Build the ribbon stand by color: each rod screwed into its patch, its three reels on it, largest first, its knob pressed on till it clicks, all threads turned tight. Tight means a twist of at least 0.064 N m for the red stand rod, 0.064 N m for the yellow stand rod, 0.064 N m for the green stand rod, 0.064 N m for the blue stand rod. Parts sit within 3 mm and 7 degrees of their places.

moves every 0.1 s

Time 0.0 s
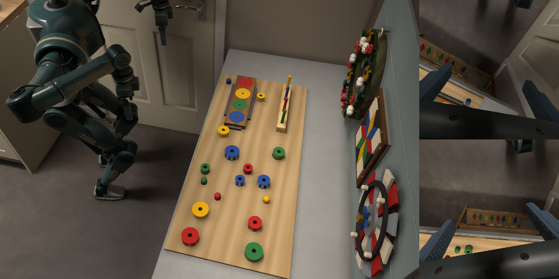C551 R431721471501600500491500600110e368679431 L453712567500600499490501600110e426668636

hold
B501499499
B503497497
B506493494
B509490491
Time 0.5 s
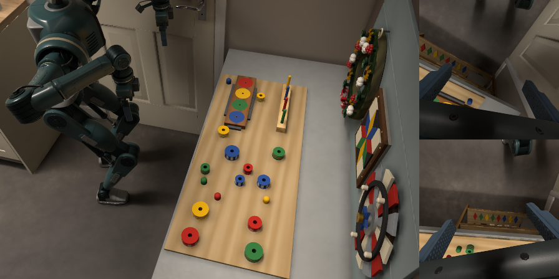C551 R431721470501600500491500600110e368679429 L454712565500600499491501600110e428669634

B513486489
B516483486
B519479483
B521477480
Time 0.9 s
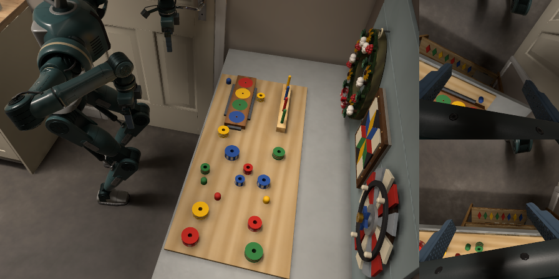C551 R434721460501600500496500600110e370679422 L461712554500600499495501600110e438668624

B523474478
B525471476
B528469474
B530467472
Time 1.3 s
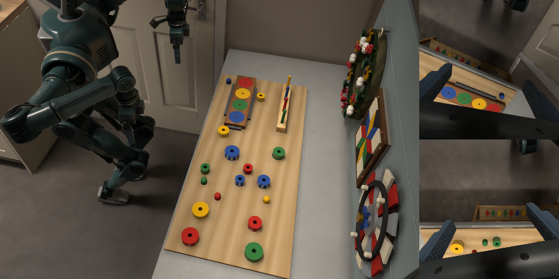C551 R438721445501600500502500600110e372679410 L471712538500600499501501600110e454668607

B531465470
B532462469
B533462468
B535461467
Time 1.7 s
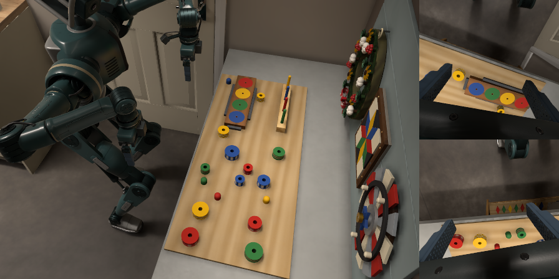C551 R442721420501600500512500599110e372679394 L484712509500600499512501599110e472668582

B535460467
B536459466
B535459466
B536459466
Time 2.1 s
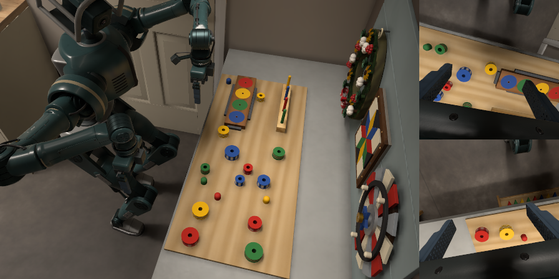C551 R444721395501600500522500598110e372679376 L494712479500600499522501598110e490668553

B536460466
B535461467
B534461467
B533462469
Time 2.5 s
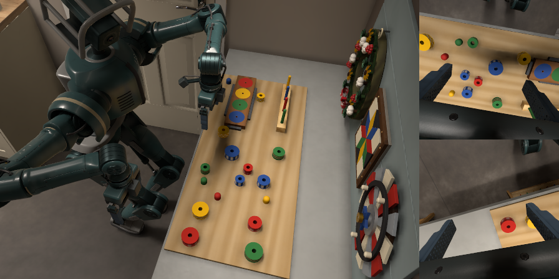C551 R443721371501600500531500595110e369679359 L502712449500600499531501595110e505668523

B531465471
B529467472
B528468473
B525471476
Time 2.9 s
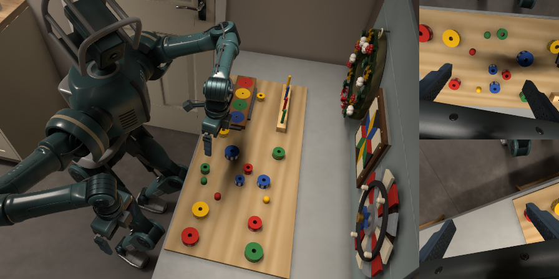C551 R440721350501600500539500592110e366679344 L505712423500600499539501592110e515668496

B523474478
B521477480
B519480482
B516483485
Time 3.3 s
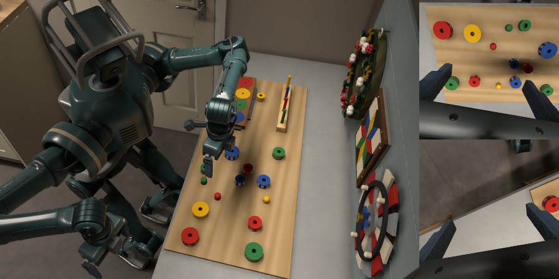C551 R437721335501600500545500589110e363679334 L507712404500600500545501589110e521668477

B513486488
B510489491
B507492494
hold
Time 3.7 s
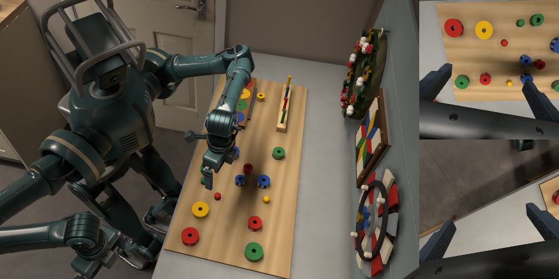C551 R435721328501600500547500588110e361679329 L507712395500600500547501588110e523668467

hold
hold
hold
hold
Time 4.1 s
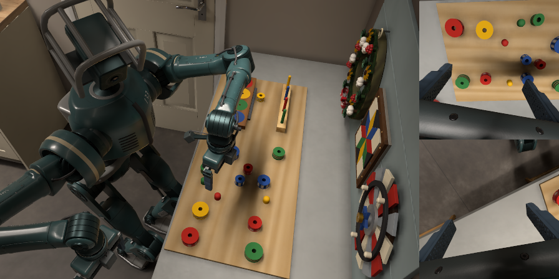C551 R435721328501600500547500588110e361679329 L507712395500600499547501588110e523668467

L504502506500500500460
L510504514501499500460
L519508527501496500460
L526511537500492500460
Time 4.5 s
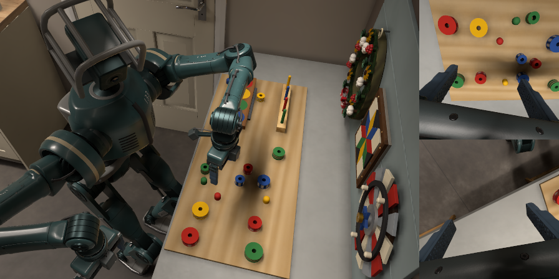C551 R435721328501600500547500588110e361679329 L511714401500600500545500589089e526670473

L532513546500484500460
L535514550500478500460e509508554
L536515552500474500460e505509555
L535515551500473500467e501510553
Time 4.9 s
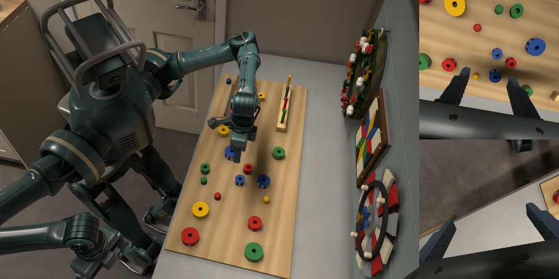C551 R435721328501600500547500588110e361679329 L525720421500600499517501599053e530674496

L535515551501473500500e497511549
L536514551501473500500e494512548
L536514551500473500500e492514544
L536515551500473500500e489513543
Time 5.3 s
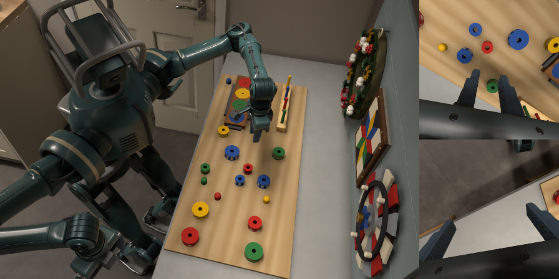C551 R435721328501600500547500588110e361679329 L540726443500600499477501597029e528680517

L536516552501473500500
L535514551501474499500
L536515551501474499500
L536515551500473500500
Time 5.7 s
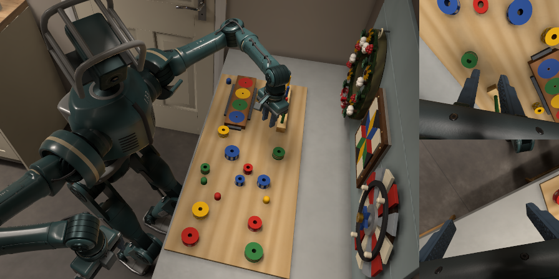C551 R435721328501600500547500588110e361679329 L556733465500600500441500581029e522686532

L536515551500473500500
L535515551501474499500e489508518
L533514547501479499500e492505512
L529511541500485499500e496504507
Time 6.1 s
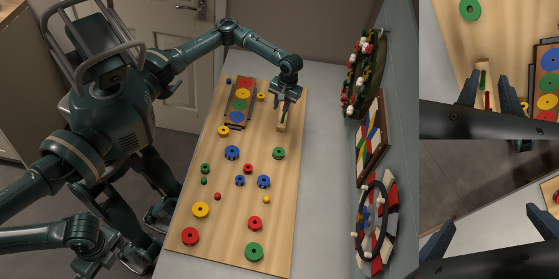C551 R435721328501600500547500588110e361679329 L570739487500600500416500554029e518690539

L521508530500492500500e497502504
L513506519501497500500e499500501
L506502508e500501500
L502500502
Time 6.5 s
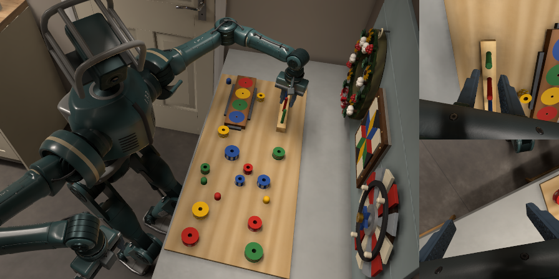C551 R435721328501600500547500588110e361679329 L577742496500600500412500547029e517690540

hold
hold
L499507496
L498515493499500499500
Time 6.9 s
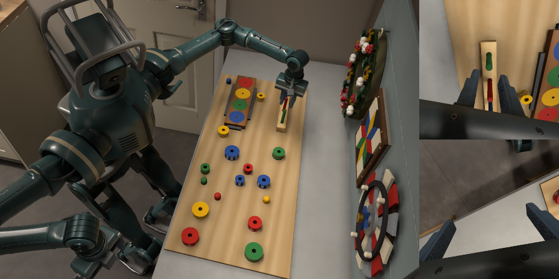C551 R435721328501600500547500588110e361679329 L577743496500600500412500547029e517691540

L498525494
L499530497
L500527499
L500521500
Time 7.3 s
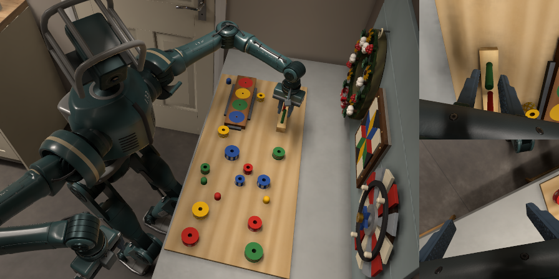C551 R435721328501600500547500588110e361679329 L576755494500600500412501547029e518694540

L500511500
hold
hold
L500500500500500500470
L500500500
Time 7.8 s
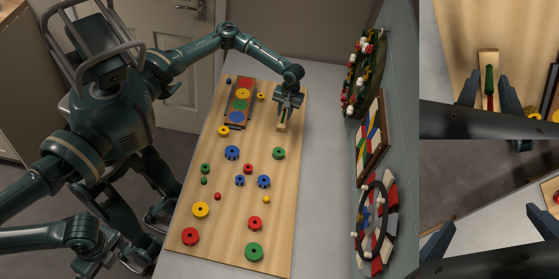C551 R435721328501600500547500588110e361679329 L576757494501600500412501547029e518694540

hold
hold
hold
hold
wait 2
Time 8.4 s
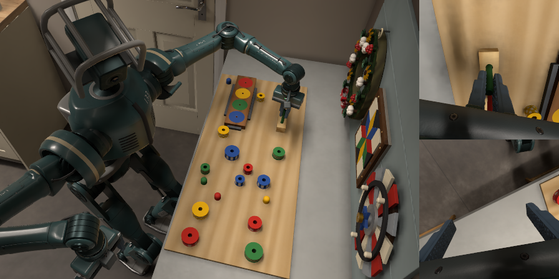C551 R435721328501600500547500588110e361679329 L576757494501600500412501547011e518694540

L500492500
L500483500
L500473500
L497469502
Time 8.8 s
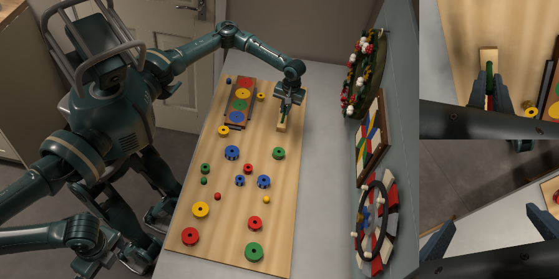C551 R435721328501600500547500588110e361679329 L576751494501600500412501547011e517693540

L487473508500494500500
L474481517500486501500
L460490526500475501500
L450499532500466500500
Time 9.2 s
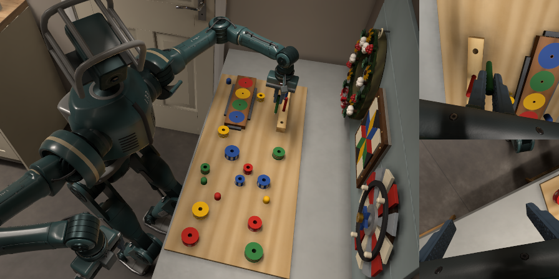C551 R435721328501600500547500588110e361679329 L569742499500600500406501534011e509694549

L446506535500461500500
L446510535500460501500
L450513532500463501500e449522526
L456514528500468501500e451523521
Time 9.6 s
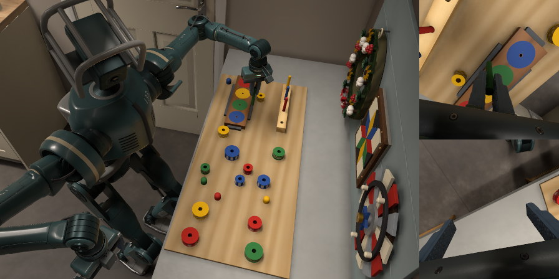C551 R435721328501600500547500588110e361679329 L544745515501600500404501473011e488702564

L468512520500480501500
L481508512500491501500
L491505506
hold
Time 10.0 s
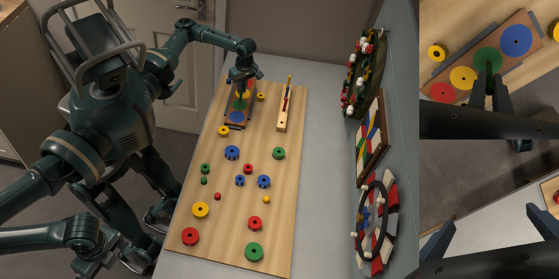C551 R435721328501600500547500588110e361679329 L534749521500600500411500455011e477707567

L500500500
hold
L500500500
L501502501
L501504503
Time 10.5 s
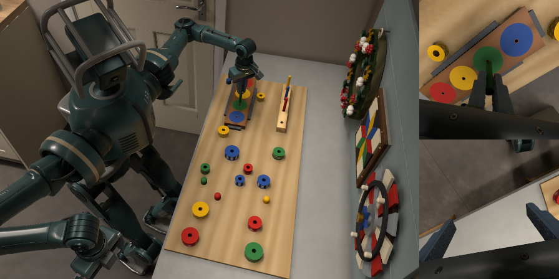C551 R435721328501600500547500588110e361679329 L534750521500600500411500455011e476707567

L501505502
L500505501
L500505500
L500504500
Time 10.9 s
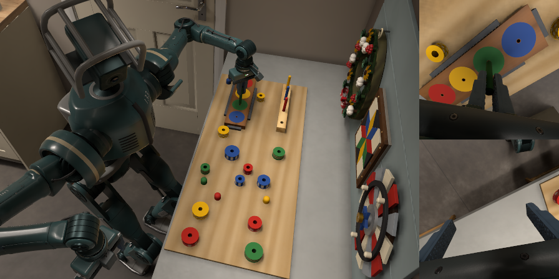C551 R435721328501600500547500588110e361679329 L534752522500600500411500455011e476707567

L500503500
L500503500
L500505500
L500506500
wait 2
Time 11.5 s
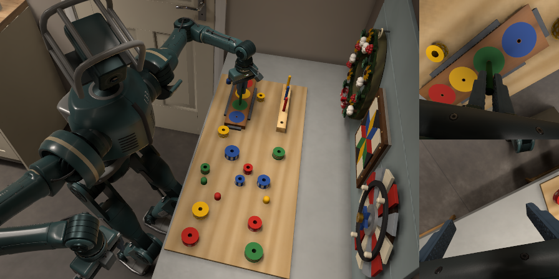C551 R435721328501600500547500588110e361679329 L534752522500600500411500455011e476706567

L500501500
L500493500
L500493500
hold
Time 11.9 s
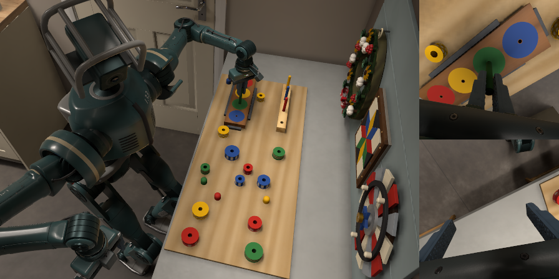C551 R435721328501600500547500588110e361679329 L534752522500600499411499455011e476707567

L500499500
L500502500
L500503500
L500503500
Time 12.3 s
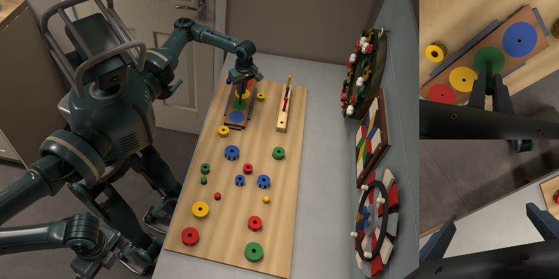C551 R435721328501600500547500588110e361679329 L534752522500600500411500455011e476706567

L500503500
L500503500
L500502500
hold
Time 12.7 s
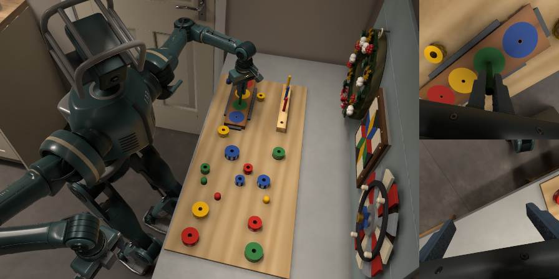C551 R435721328501600500547500588110e361679329 L534753522500600500411500455011e476706567

hold
L500501500500524500500e501502499
L500502500500548500500
L500502500500558500500
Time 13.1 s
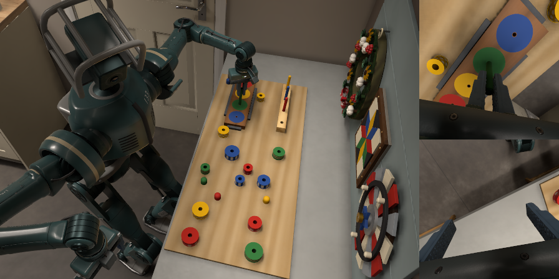C551 R435721328501600500547500588110e361679329 L534753522501600500401501488011e475707568

L500502500500559500500e500499500
L500502500500560500500
L500502500500560500500e501502499
L500502500500559500500
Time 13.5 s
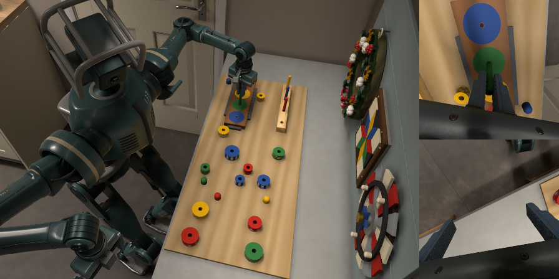C551 R435721328501600500547500588110e361679329 L534753522500600500426501568011e475707568

L500502500500560500500
L500502501500560500500e501500499
L500502501500560500500
L500502501500559500500
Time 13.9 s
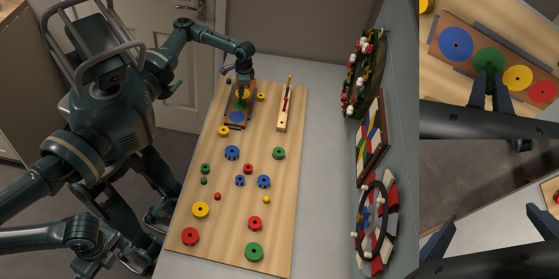C551 R435721328501600500547500588110e361679329 L534753522500600499504501600011e475706568

L501502500500559500500e499500501
L501502500500560500500
L501502500500560500500
L501502500500559500500e500501500
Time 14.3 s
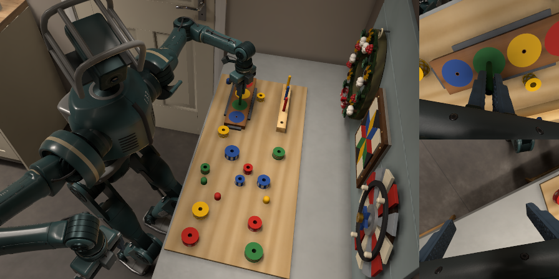C551 R435721328501600500547500588110e361679329 L534753522500600500579500561011e475705568

L501502500500559500500
L501502500500560500500
L501502500500559500500e500500500
L501502500500559500500
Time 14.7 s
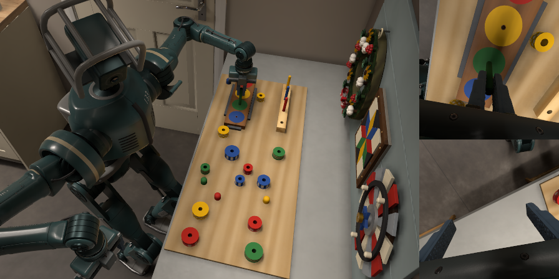C551 R435721328501600500547500588110e361679329 L534754522500600500598500479011e475706568

L501502500500560500500
L501502500500560500500e500500500
L501502500500560500500
L501502500500559500500
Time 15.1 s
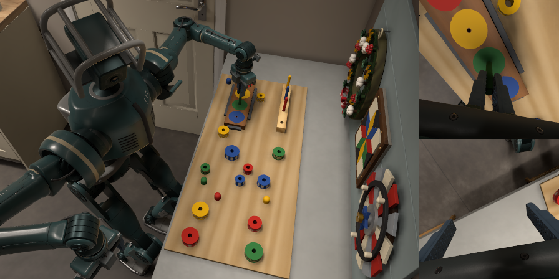C551 R435721328501600500547500588110e361679329 L534754522500600500546500411011e475705568

L501502499500559500500e502500499
L501502499500559500500
L500502500500556500510
L500502500500535500500
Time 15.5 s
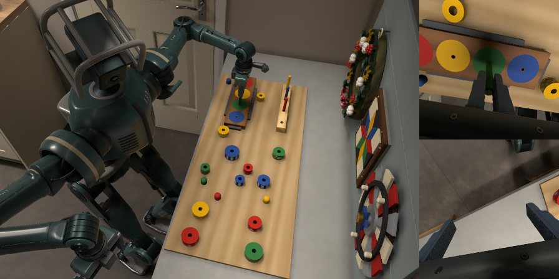C551 R435721328501600500547500588110e361679329 L534754522501600500465500406016e475705568

L500501500500514500500
hold
L500500500500496500500e501504499
L500500500500475500500e501505499
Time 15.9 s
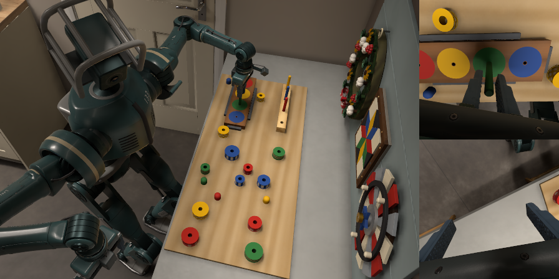C551 R435721328501600500547500588110e361679329 L534754522500600500455500411021e475705568

L500500500500454500500
L499500500500443500500
L500500500500441500500
L500500500500440500500e500501500
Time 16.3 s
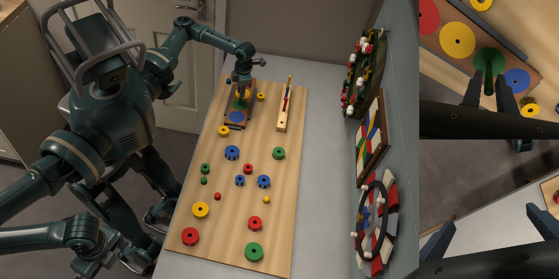C551 R435721328501600500547500588110e361679329 L534754522500600500529500404021e475705568

L500500500500441500500
L500500500500441500500e501503499
L500499500500442500500
L500499500500441500500
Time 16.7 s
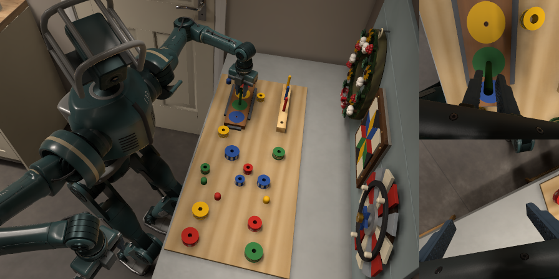C551 R435721328501600500547500588110e361679329 L534754522500600500587500450021e475706568

L500500500500441500500e500500500
L500500500500440500500
L500500500500440500500e501503499
L500500500500442500500
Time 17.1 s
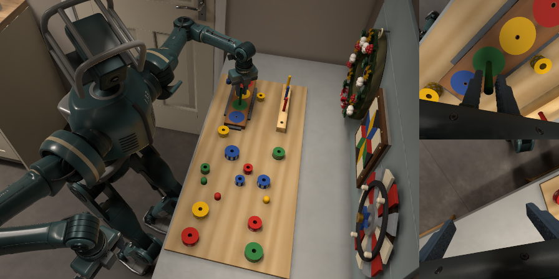C551 R435721328501600500547500588110e361679329 L534754522500600500590500544021e475706568

L500500500500441500500
L500500500500440500500e500501500
L500500500500441500500
L500500500500441500500
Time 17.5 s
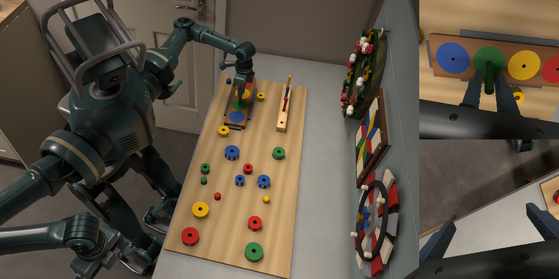C551 R435721328501600500547500588110e361679329 L534754522501600500524500597021e475706568

L500500500500441500500e500501500
L500500500500441500500
L500500500500440500500e501503499
L500499500500440500500
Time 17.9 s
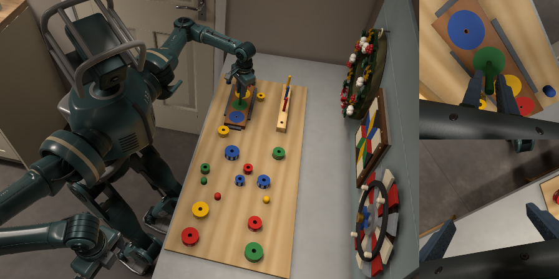C551 R435721328501600500547500588110e361679329 L534754522500600500441500581021e476706568

L500499500500441500500
L500500500500441500500e500500500
L500500500500445500479
L500500500500465500500
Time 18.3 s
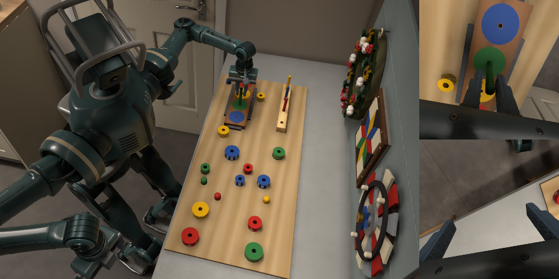C551 R435721328501600500547500588110e361679329 L534753522500600500401500511016e476706568

L500500500500486500500
L500500500
hold
hold
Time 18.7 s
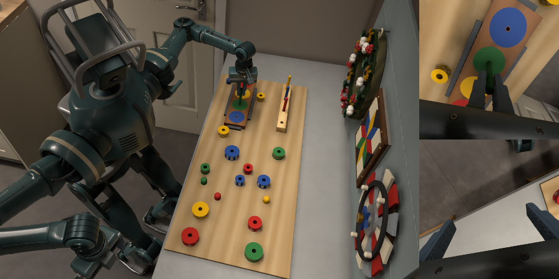C551 R435721328501600500547500588110e361679329 L534754522500600500400500498011e475706568

L500500500500524500500e501503499
L500500500500548500500
L500500500500559500500
L500501500500560500500e500499500
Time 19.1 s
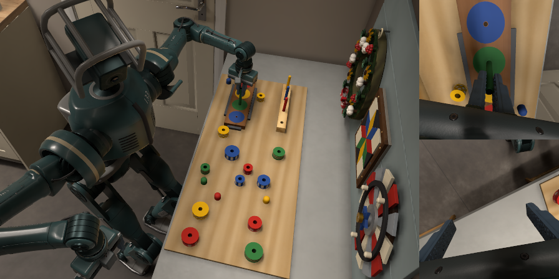C551 R435721328501600500547500588110e361679329 L534754522500600500420500560011e475706568

L500501500500559500500
L500501500500559500500e500500500
L500501500500558500500
L500501500500559500500e501502499
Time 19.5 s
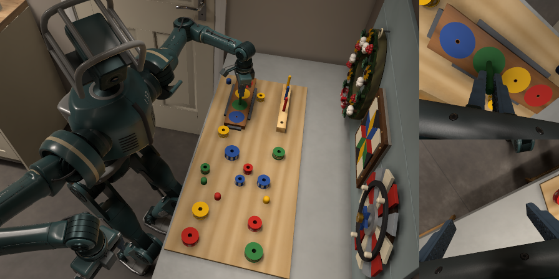C551 R435721328501600500547500588110e361679329 L534754522500600500494500600011e475706568

L500501500500559500500
L500501500500560500500
L500501500500560500500e500500500
L500501500500560500500
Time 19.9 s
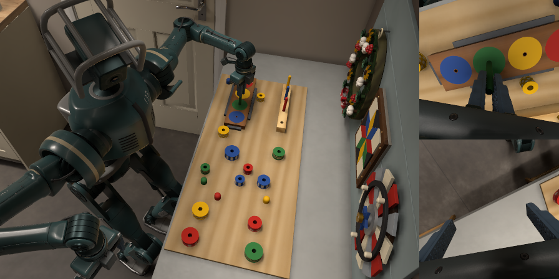C551 R435721328501600500547500588110e361679329 L534754522500600500573500569011e475706568

L500501500500558500500
L500501500500559500500e500499500
L500501500500559500500
L500501500500560500500e501502499
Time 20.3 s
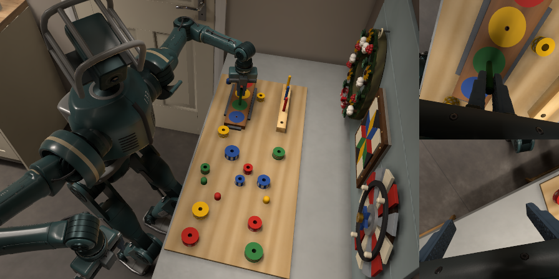C551 R435721328501600500547500588110e361679329 L534754522500600500599500488011e475705568

L500501500500559500500
L500501500500558500500
L501501500500559500500e502500499
L501501500500560500500
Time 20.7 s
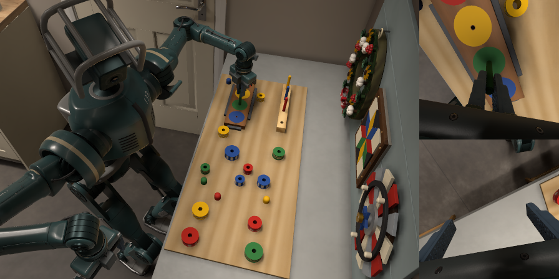C551 R435721328501600500547500588110e361679329 L534754522500600500556500417011e475705568

L501501500500560500500
L501501500500559500500e500500500
L501501500500559500500
L501501500500554500510
